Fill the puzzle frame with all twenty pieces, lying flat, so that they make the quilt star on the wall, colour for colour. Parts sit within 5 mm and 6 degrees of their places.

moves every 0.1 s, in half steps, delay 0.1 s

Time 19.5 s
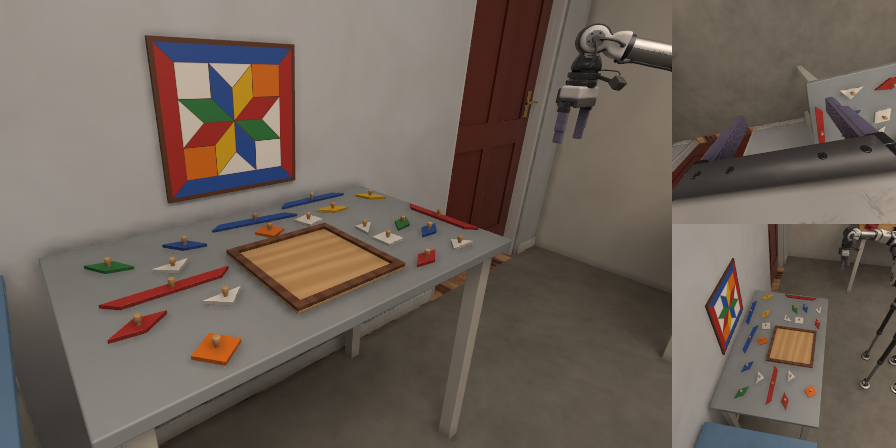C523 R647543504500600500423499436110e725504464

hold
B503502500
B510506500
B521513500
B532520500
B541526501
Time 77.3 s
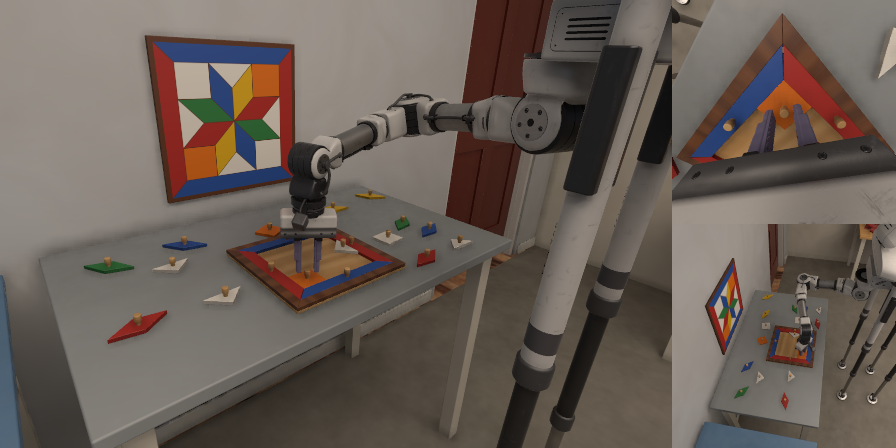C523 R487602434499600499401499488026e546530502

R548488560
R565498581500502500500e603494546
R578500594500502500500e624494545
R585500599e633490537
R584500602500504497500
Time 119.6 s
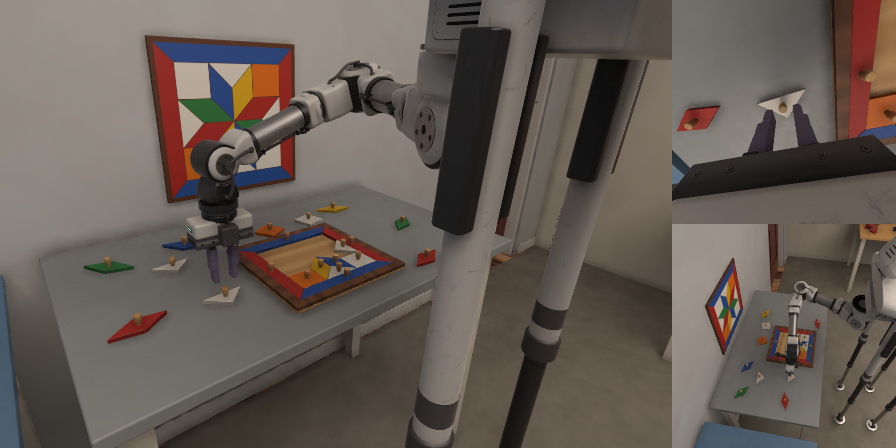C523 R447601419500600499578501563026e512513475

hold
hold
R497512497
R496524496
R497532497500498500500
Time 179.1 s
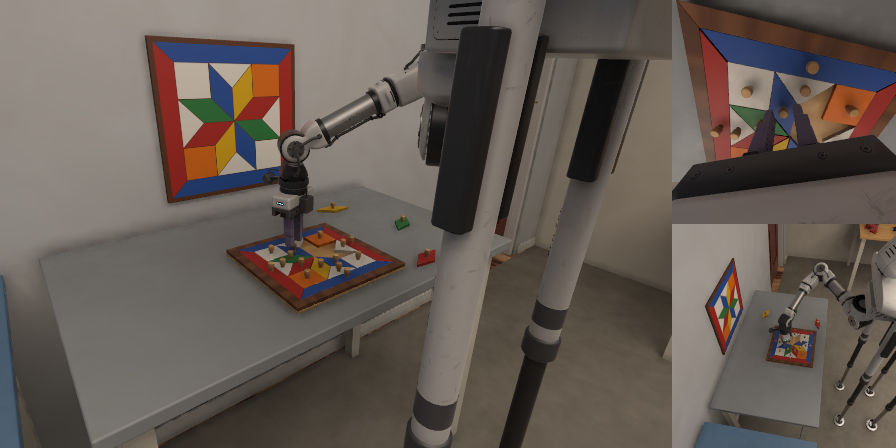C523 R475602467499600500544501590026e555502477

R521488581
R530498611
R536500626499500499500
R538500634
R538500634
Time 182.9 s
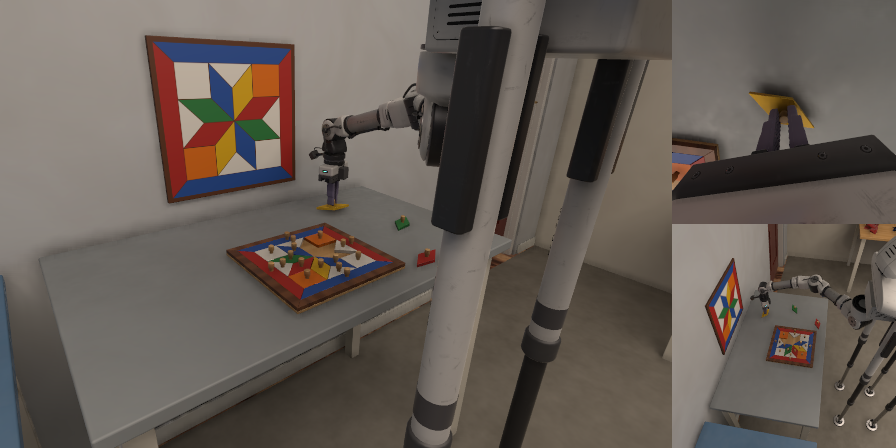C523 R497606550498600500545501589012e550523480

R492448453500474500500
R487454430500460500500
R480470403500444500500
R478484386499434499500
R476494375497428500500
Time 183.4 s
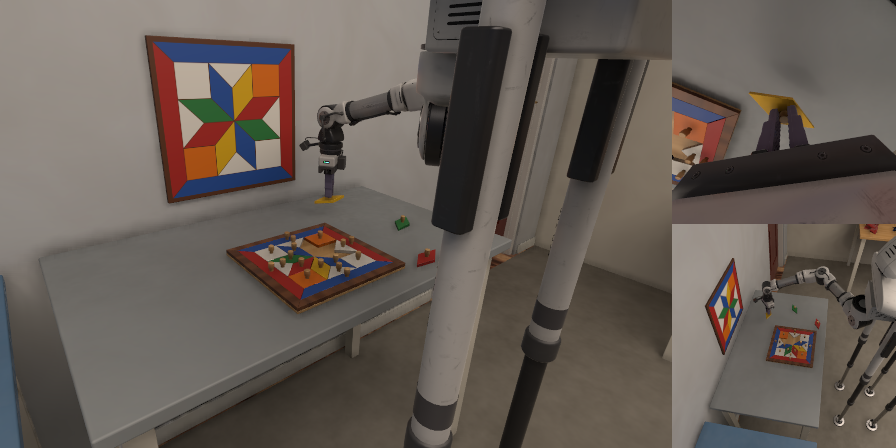C523 R494595533498600500512500599012e560512478

R476498372497426500500
R474502370499426501500
R474502370499426501500
R474500370497426500500
R474500373499428499500
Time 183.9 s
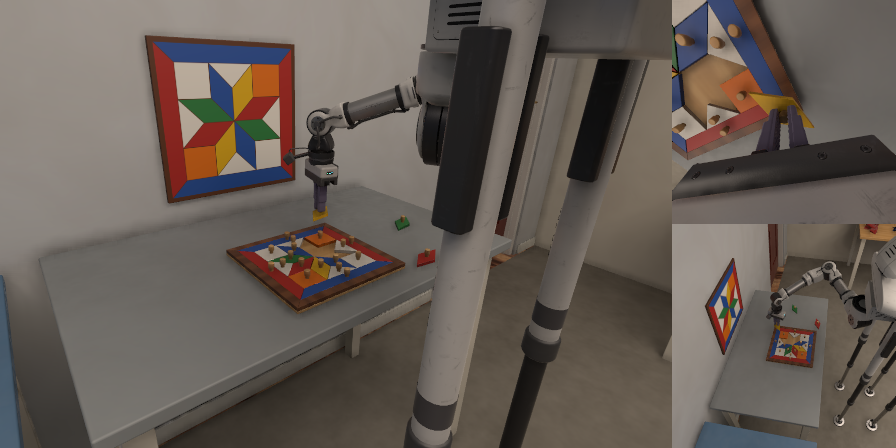C523 R489595500498600499450500587012e570506475

R478506383499434499500
R481514400499444501500
R485524426497458500500
R490532449497470500500
R494532473500484500500
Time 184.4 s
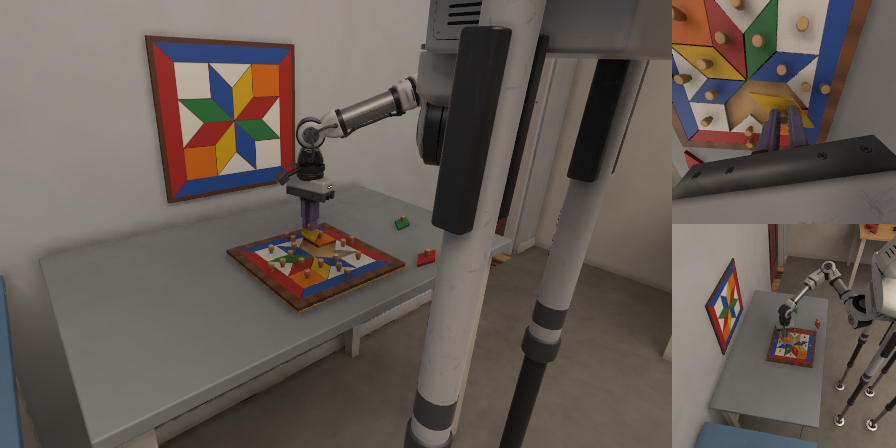C523 R484598475500600498415501553012e568505475

R498526489
R500516497500500500500
R500508500
R500504503
hold
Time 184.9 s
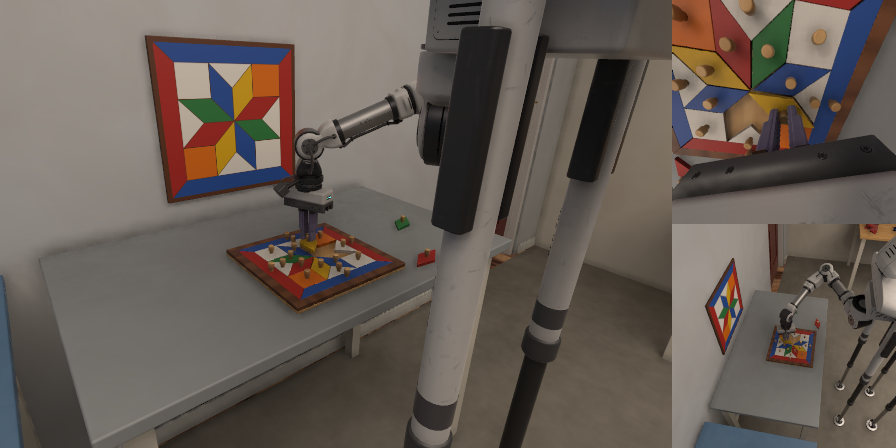C523 R484603472500600498413501549012e566508476

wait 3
R500502500
R500504500
R500506500
R501508501
R501510501
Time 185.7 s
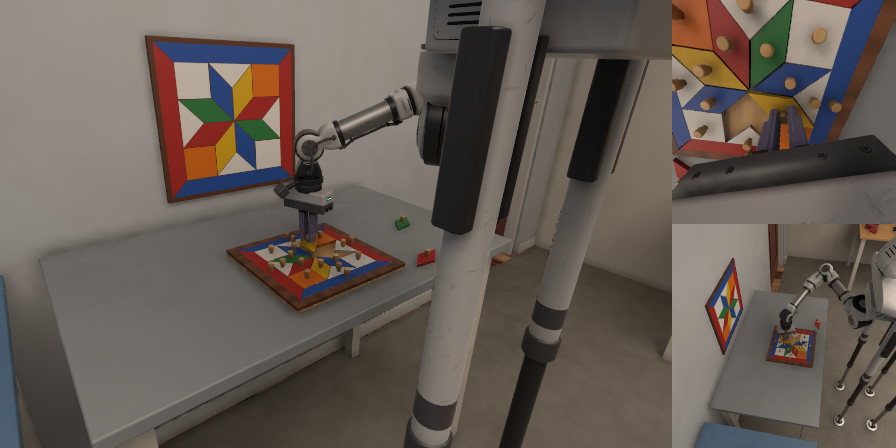C523 R484604472500600498413501549012e566508476

R500512503
R499510501
R499508501
hold
hold
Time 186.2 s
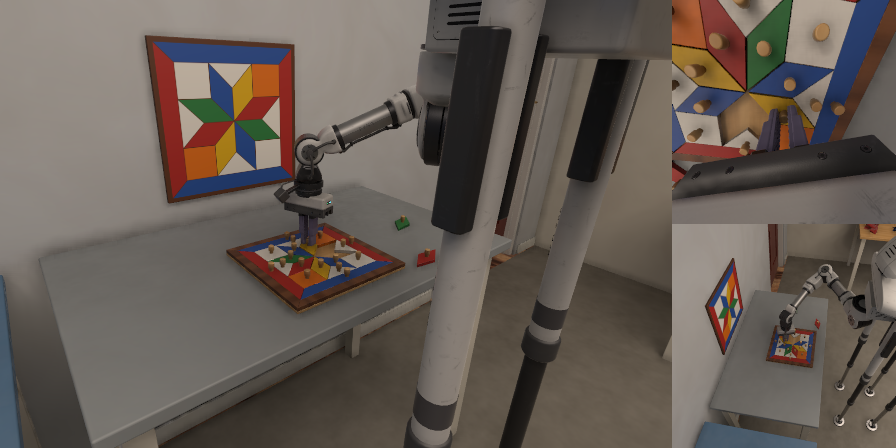C523 R484606473500600498413501549012e566510477

hold
R500500500500500500514
hold
hold
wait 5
R500488500e504500499
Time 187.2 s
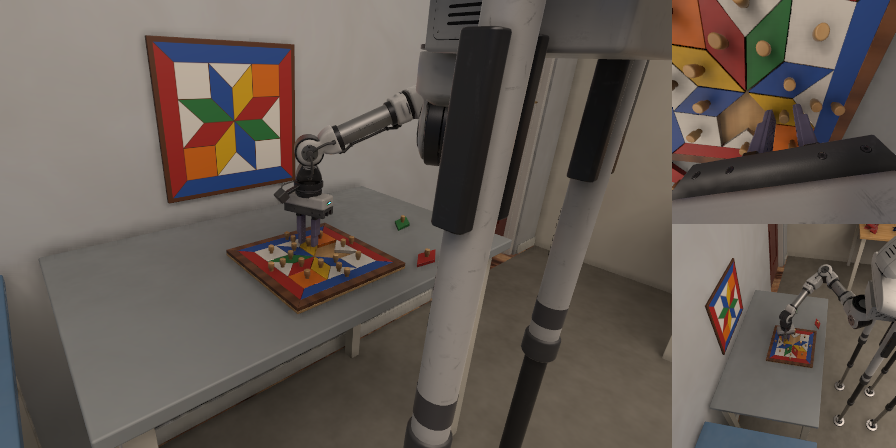C523 R484607473500600498413501549026e566510477

R500474500
R507464504
R519464512
R540474531
R564488547500502500500
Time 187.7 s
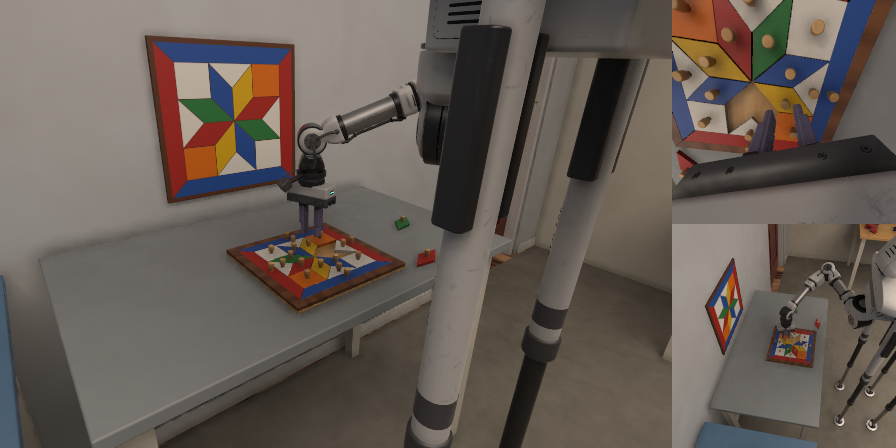C523 R486600475499600498413501549026e569507475

R588498565
R604500575500504500500
R612500581
R612500581501504499500
R612500581
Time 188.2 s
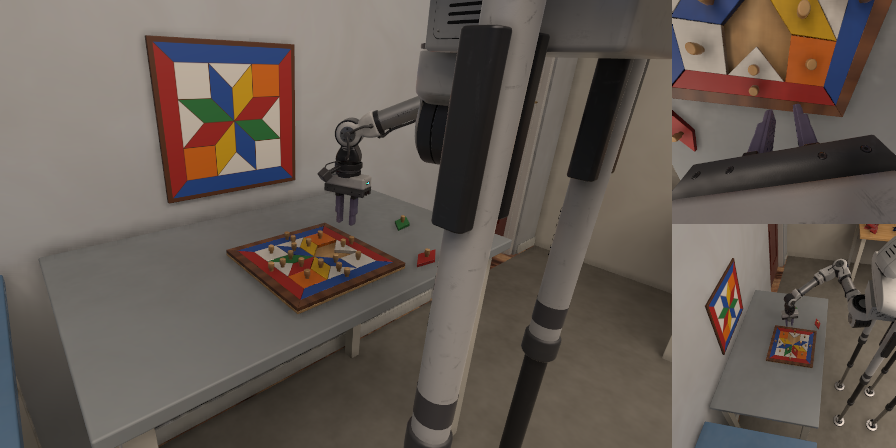C523 R510599492499600498414500551026e586504467

R611500580
R611504580500502500500
R609506578500504500500
R602510574501504499500
R590512567501504499500
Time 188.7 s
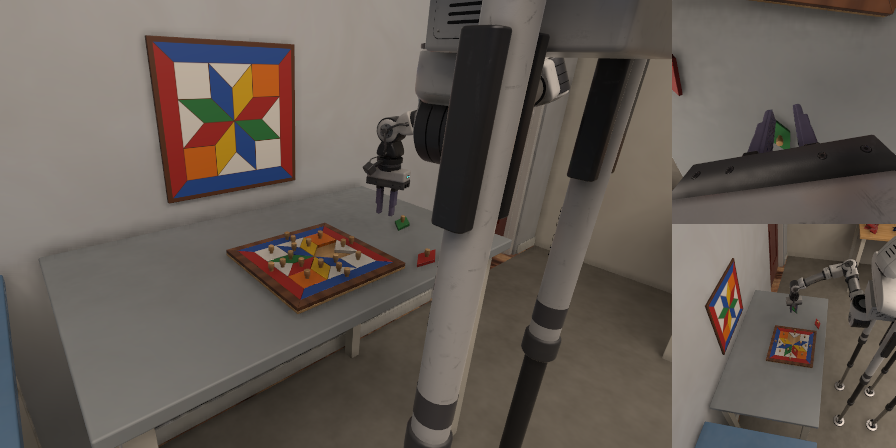C523 R538600513499600498415500553026e599506458

R566514550
R543510531
R519506515
hold
hold
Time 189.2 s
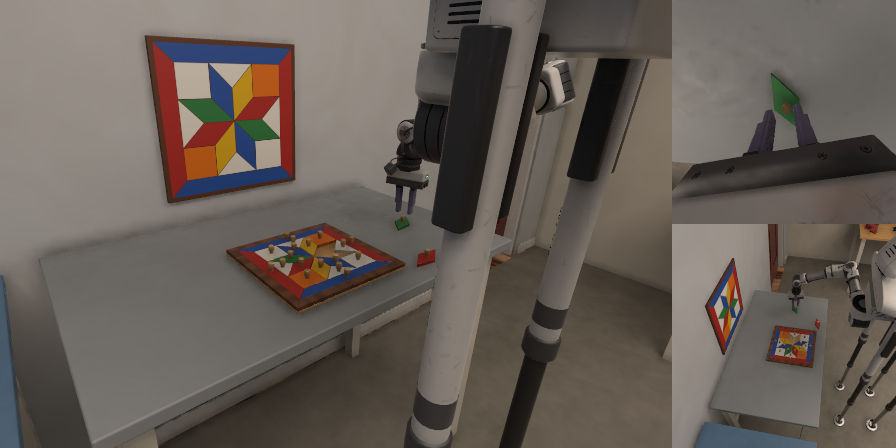C523 R550602523499600499416500554026e601510457

hold
R497510503499500499500
R497520506
R498528504
R501526501
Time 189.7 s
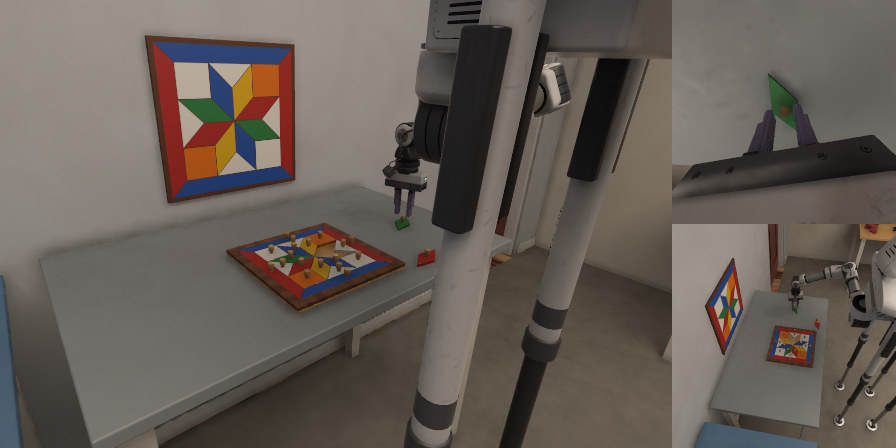C523 R549605523500600498416501554026e600511458

R500520500
R500514500
hold
hold
R500500500500500500474
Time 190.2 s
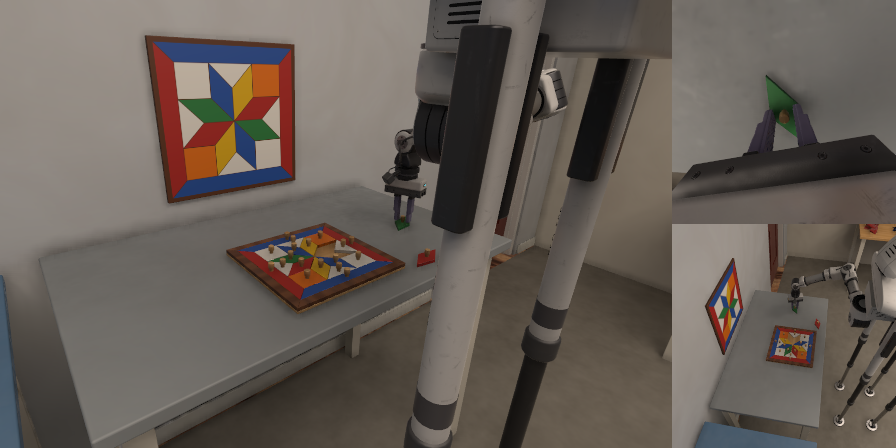C523 R550609523500600498416501554026e600514459

hold
hold
hold
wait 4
R500488500
R499476499
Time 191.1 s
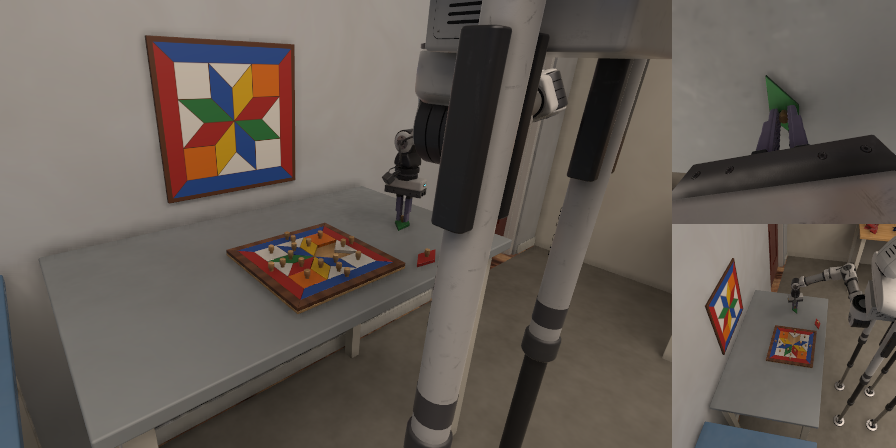C523 R550609523500600498416501554012e600514459

R492462491500504500500
R484454480500508500500
R469450464500518500500
R454454445500526500500
R437468424500534500500
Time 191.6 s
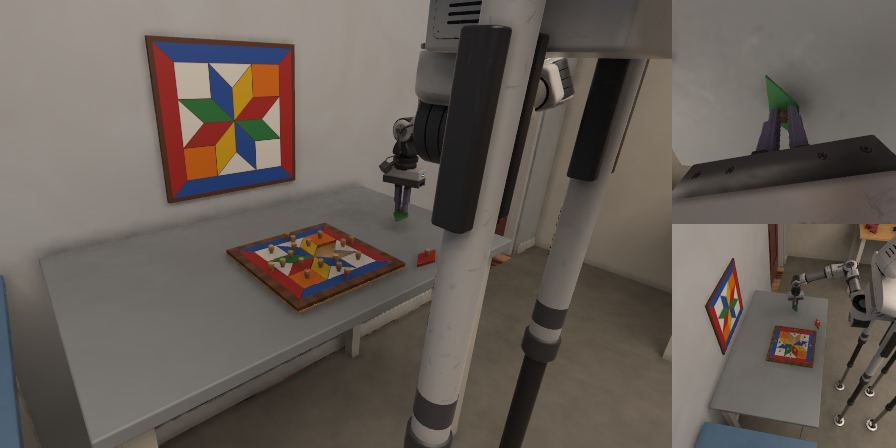C523 R546599519500600499419501559012e601507457

R426484413500538500500
R420494405500542500500e489478502
R418500404499542501500
R418500404500544503500
R418500404500544503500
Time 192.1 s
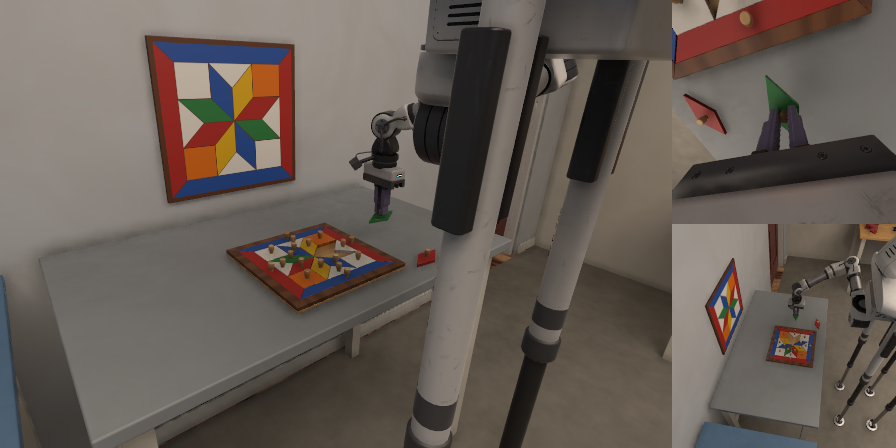C523 R528595497500600499443501582012e599499456

R418500401500544500500
R418502404500542500500
R425506411499540501500
R436512423499536501500
R451524442499528501500
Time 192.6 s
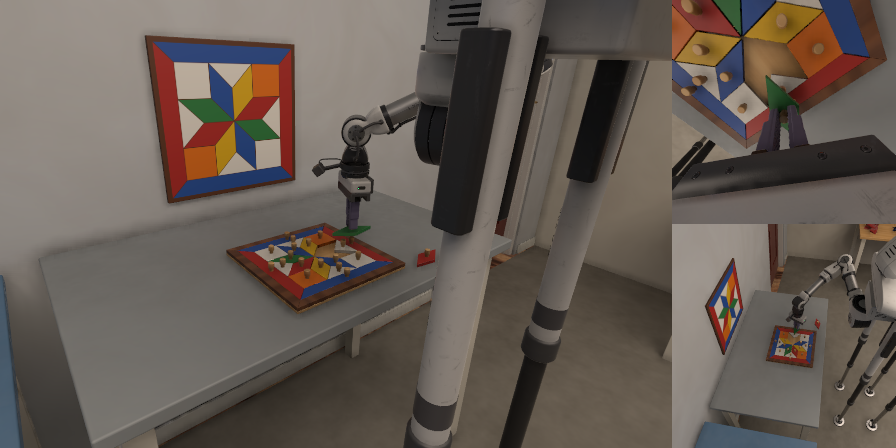C523 R508595473499600499477501597012e588496463

R466532461500518500500
R484532480500510500500
R495526491
R499516499
R499508501
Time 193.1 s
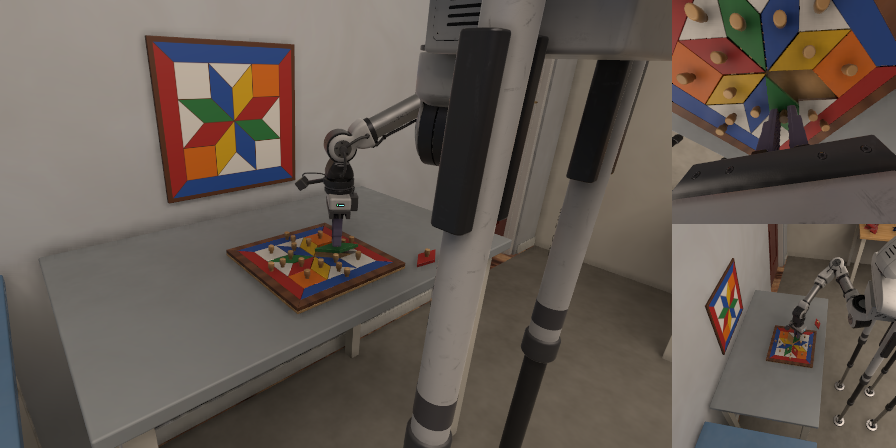C523 R501602463499600498492502600012e581501469

hold
hold
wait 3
R501502501
R500504500
R500508500
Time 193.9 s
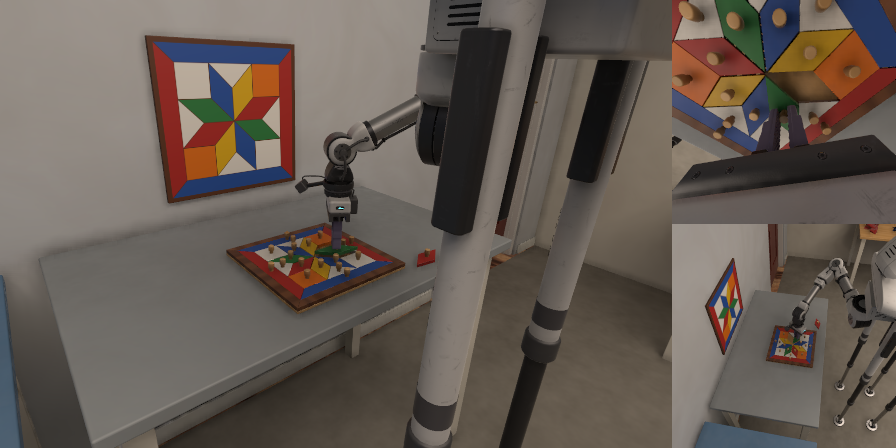C523 R501603464499600498492501600012e580501469

R500510500
R503512500
R503512500
R503510500
R501506501
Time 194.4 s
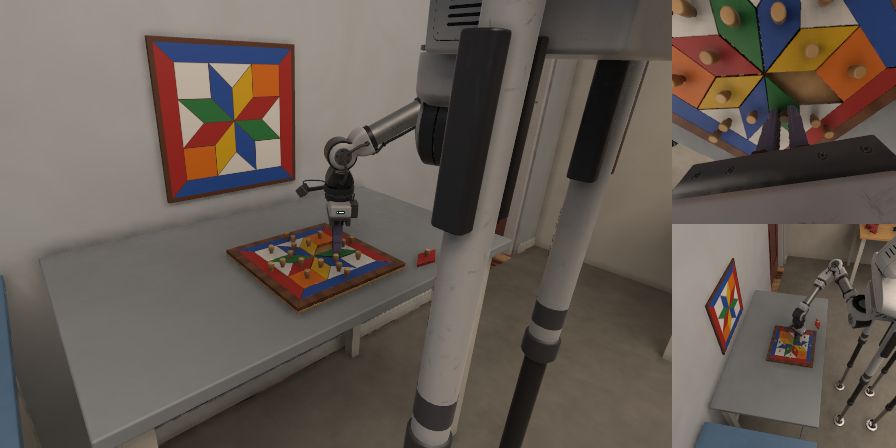C523 R501606464499600498492501600012e580503470

hold
hold
hold
R500500500501498501514
hold
R501500499500500500500
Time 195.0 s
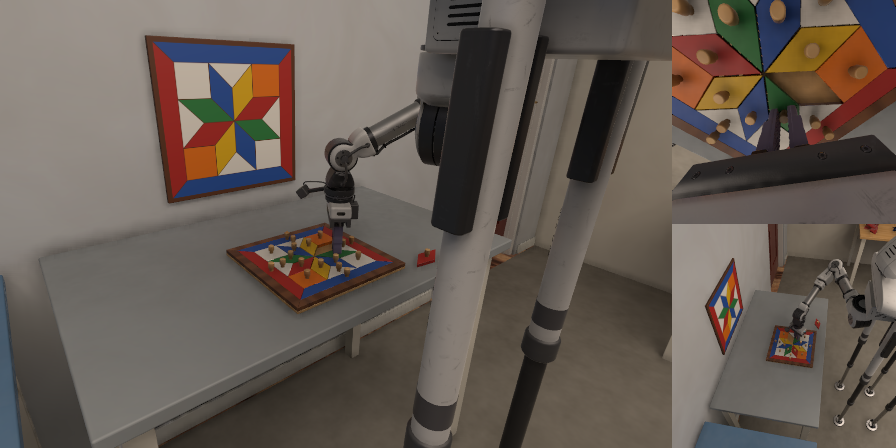C523 R501607464498600499491501600012e580504470

R500500500
hold
hold
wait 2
R500488500
R501474499
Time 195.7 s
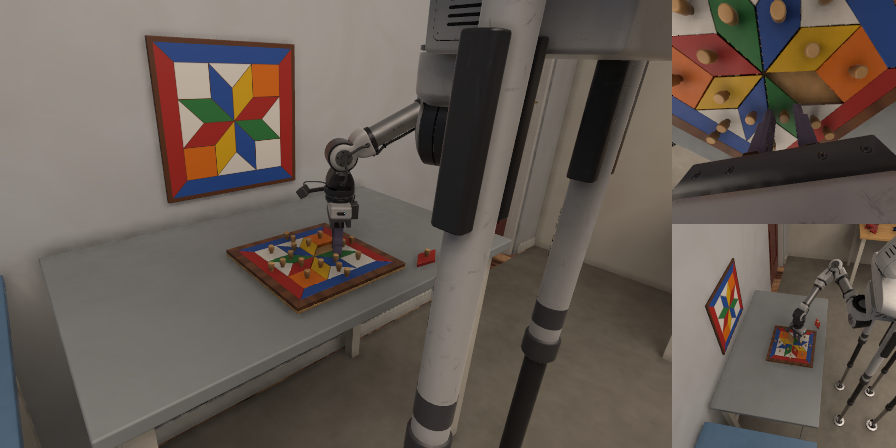C523 R501607464499600499491501600026e580504470

R508464500
R521464502
R549474503500498500500
R581488504500496500500
R612498508500496500500e601490424
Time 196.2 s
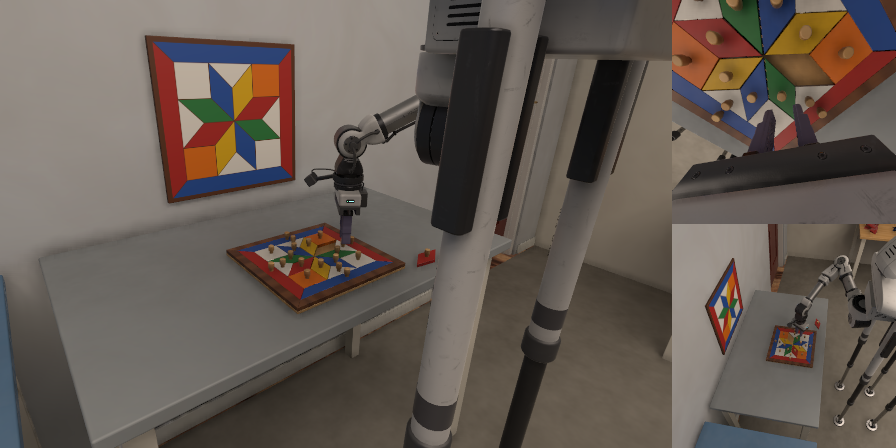C523 R508599464499600499491501600026e586497465

R630500507499496499500e618510403
R638504507499494499500e611504390
R638506507e593494386
R629508506501496499500e580510387
R614512505500496497500e565518400
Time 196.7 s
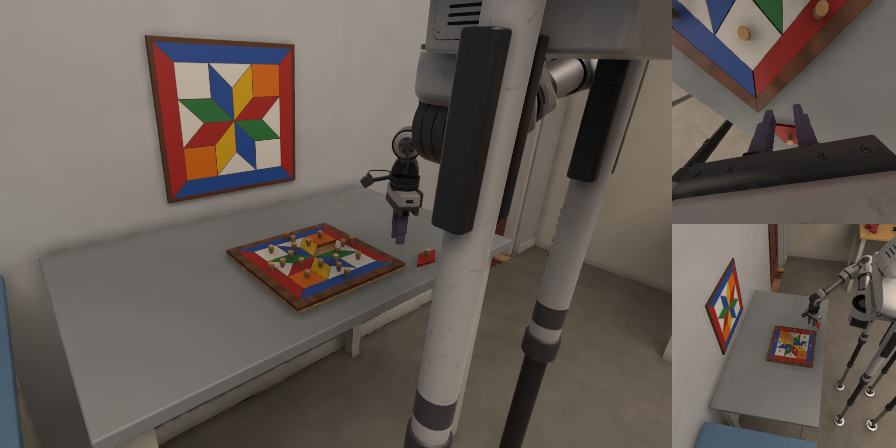C523 R541600466499600499487501599026e612496441

R583512504499496499500
R554510505
R524506502
hold
hold
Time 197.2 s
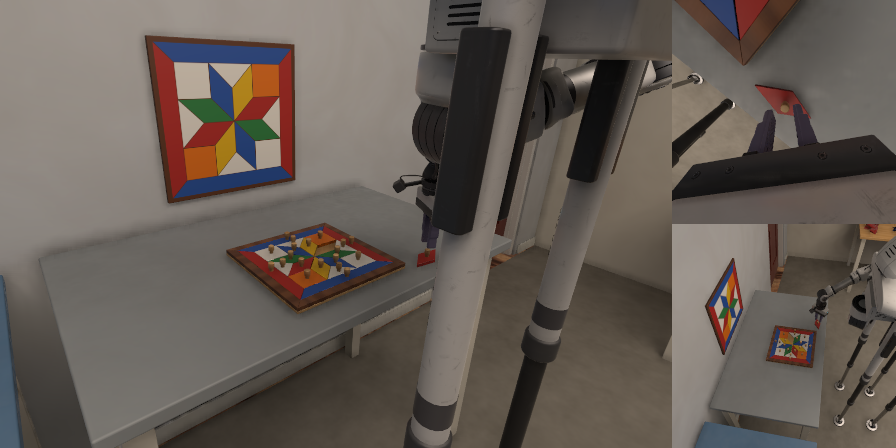C523 R556602467499600499484501599026e622498425

hold
R499510501
R497520500501500499500
R497528500
R499528501
R500522503
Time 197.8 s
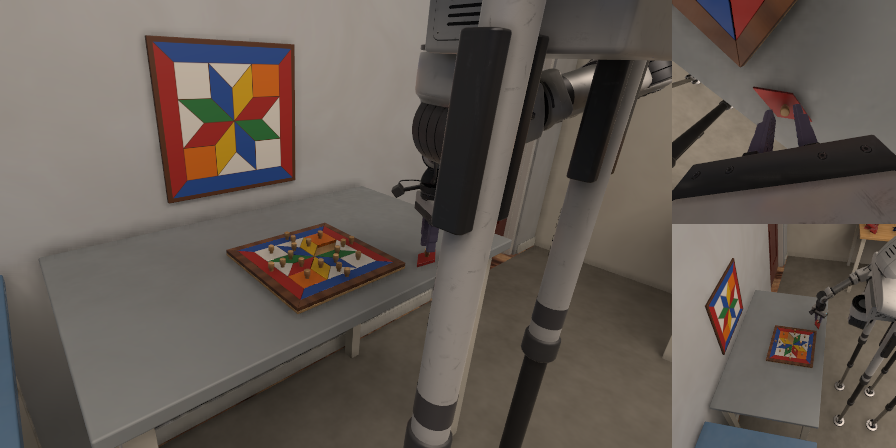C523 R556605467500600499484501599026e622500426

R500514500
hold
hold
hold
R500500500500500500474
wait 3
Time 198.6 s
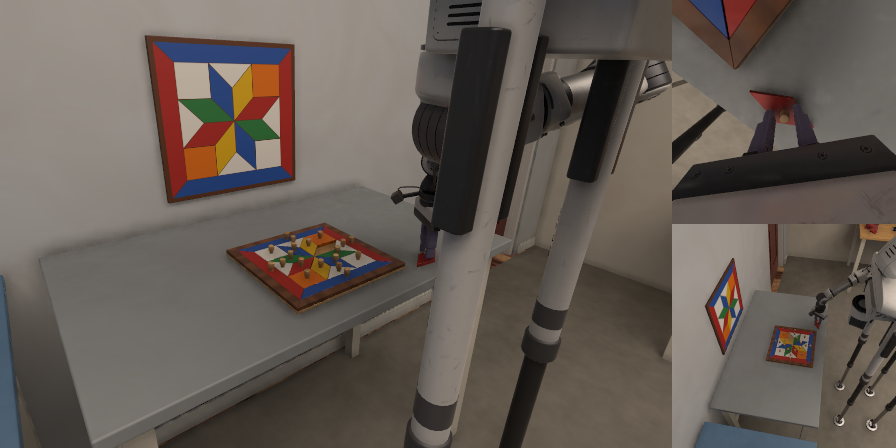C523 R556608467500600499484501599026e622503428

hold
hold
hold
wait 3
R500490500
R497478500
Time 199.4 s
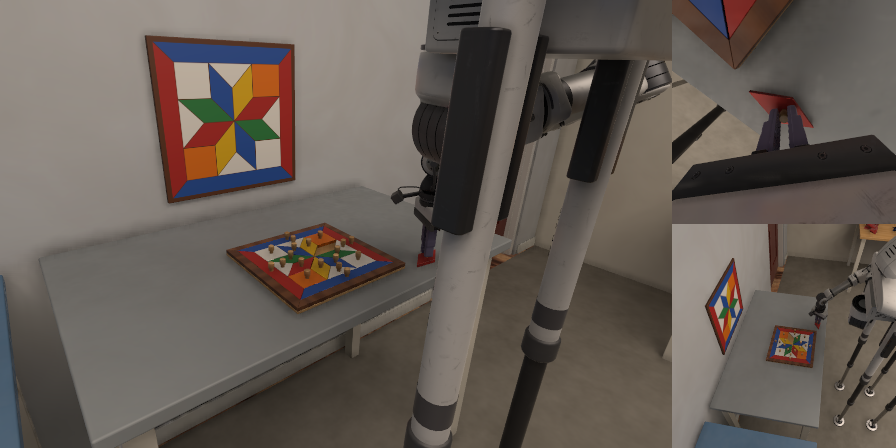C523 R556608467500600499484501599012e622503428

R484462501500498500500
R466452505
R435448506500496500500
R404454508500494500500
R378470510499492501500
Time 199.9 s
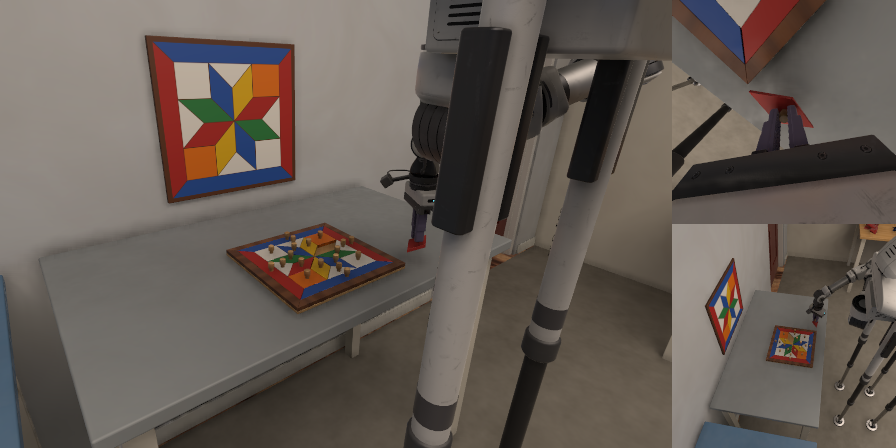C523 R547598468500600499482501598012e619497430

R365484511499490501500
R361494510501490501500
R361498510501490501500
R367506510501492501500
R377514509501492501500
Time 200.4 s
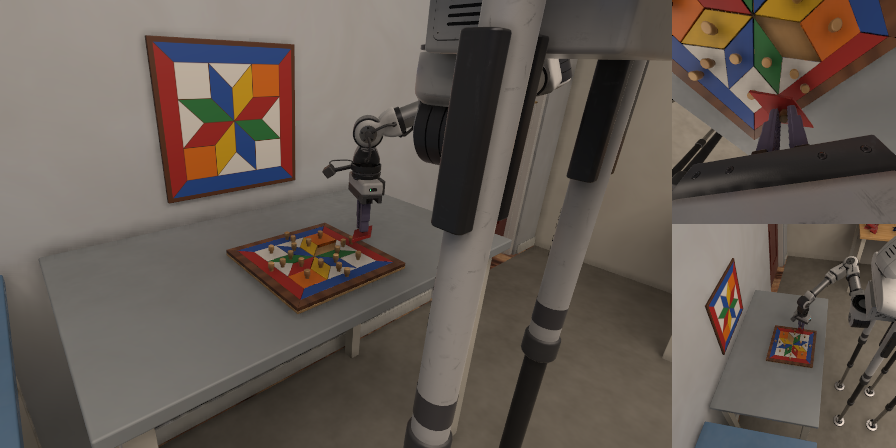C523 R513595471500600499474501597012e598500457

R402524507501494501500
R432532506
R465532503499498501500
R487526501
R499516501
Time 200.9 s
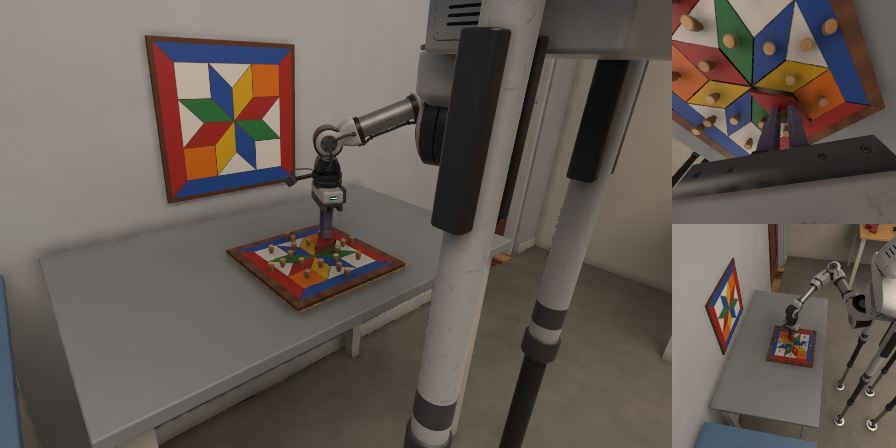C523 R494601472499600499470501595012e578507472

R500508500
hold
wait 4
R501502501501500499500
R501506501
R500508500
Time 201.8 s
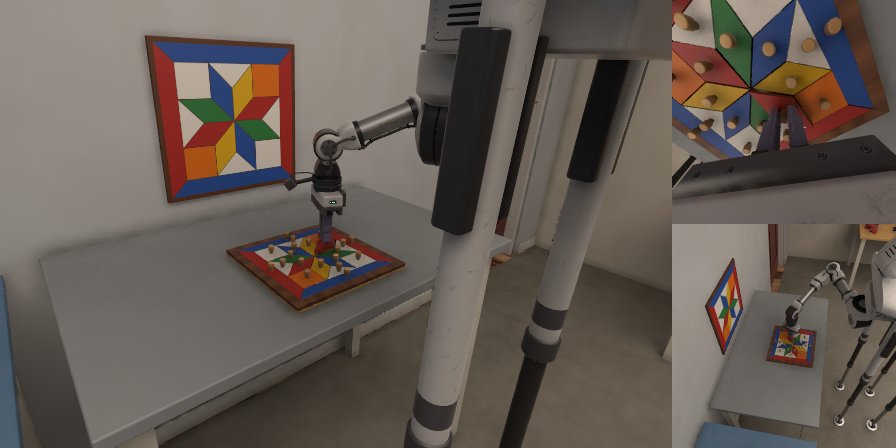C523 R494603472499600499470501595012e577509472

R500510500
R501510501
R501512501
R501510501
R500508500
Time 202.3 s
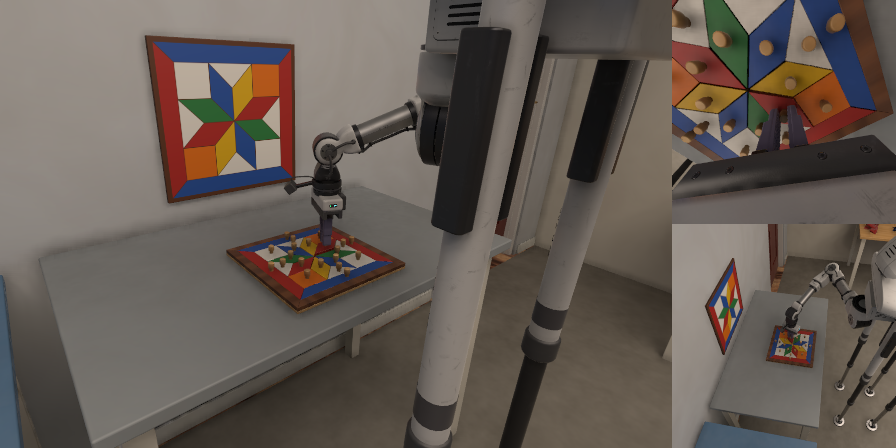C523 R494606472500600499470500595012e577510473

hold
hold
hold
R500500500500498500514
hold
hold
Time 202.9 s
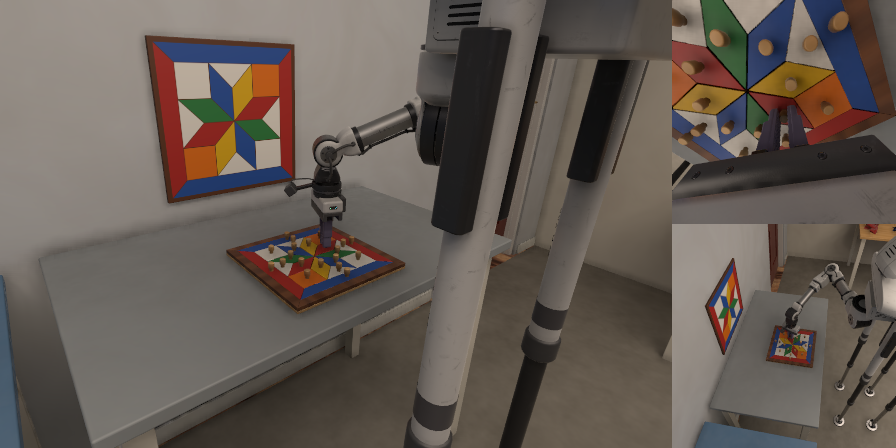C523 R494606472500600499469501595012e577511473

hold
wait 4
R500490500
R501476501
R504456504
R512440510e526470484
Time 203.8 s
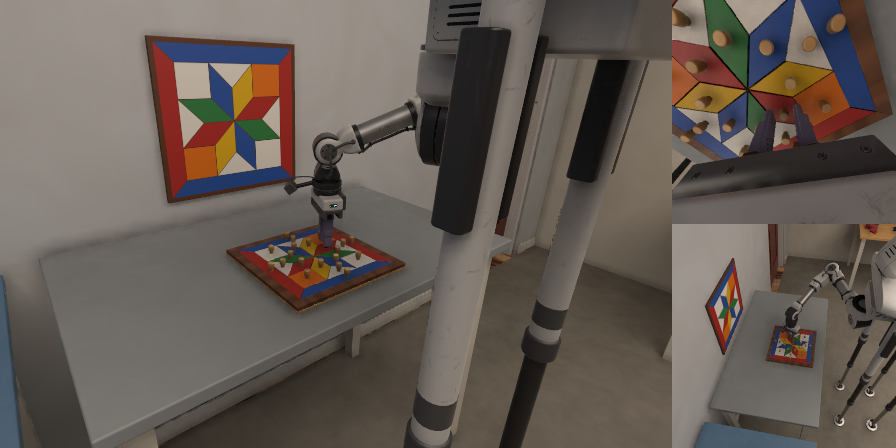C523 R494604472500600499469500595026e577509472

R526428525
R543424542500502500500
R560426561
R574434573
R581450580
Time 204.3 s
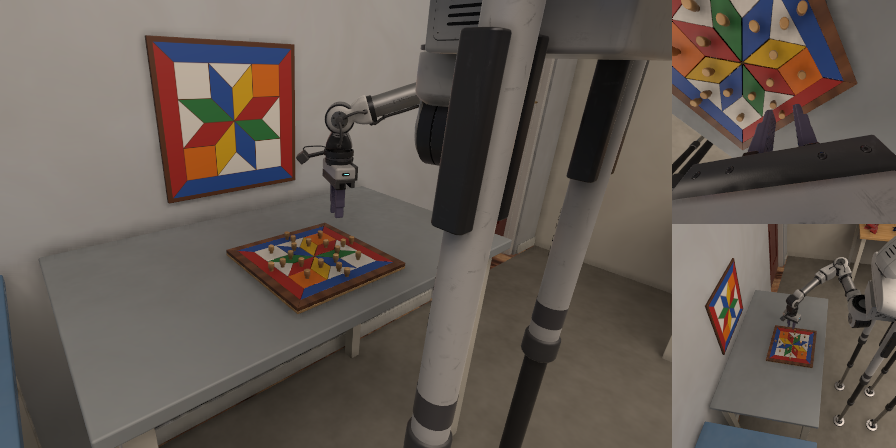C523 R502587480500600500470500595026e587500465

R580466579
R569484567
R553494554
R536500535
R518500519501500499500
